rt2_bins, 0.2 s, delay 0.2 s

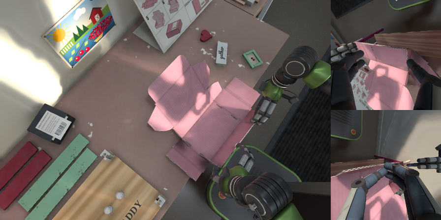R 325 -103 91, -15 80 -58, -23 55 81, 0, tips 0 -5 144, 12 4 146, -12 4 146. L 328 83 122, 19 -54 -82, 32 82 -47, 95, tips 0 56 145, 12 -56 147, -12 -55 147. Base. Camera 440 243 826, 22 -23 -95, -79 -61 -3

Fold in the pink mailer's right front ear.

0 121 117 119 123 124 136 255 128 128 128 128 128 128 128 128 128 132 119 114 148 128 87 63 128 128 128 128 128 128 128 128 128 128 128 128
